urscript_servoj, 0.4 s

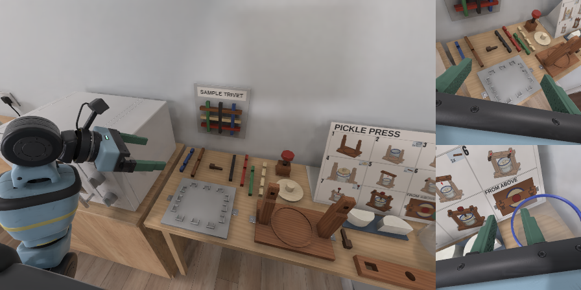R joints 86 85 -94 103 -164 31 83, 532 -553 121, 80 -20 -57, -25 -97 0, 39. L joints 41 25 15 135 63 -103 173, 448 262 287, 63 -53 -58, -64 -77 1, 110. Torso joints 463. Base. Camera 161 19 590, 75 17 -64, 22 -98 0
servoj([1.5046, 1.4813, -1.6371, 1.8060, -2.8643, 0.5448, 1.4538]) # right
rq_move(166) # right
servoj([0.7082, 0.4416, 0.2573, 2.3625, 1.1028, -1.7933, 3.0170]) # left
rq_move(0) # left
set_torso([0.463])
set_base([0.000, 0.000, 0.0000])

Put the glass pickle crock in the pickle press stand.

servoj([0.9983, 1.4432, -1.1115, 1.7685, -2.8683, 0.5451, 1.3910]) # right
servoj([0.7073, 0.4406, 0.2579, 2.3621, 1.1025, -1.7936, 3.0160]) # left
set_base([0.000, 0.000, -0.0001])
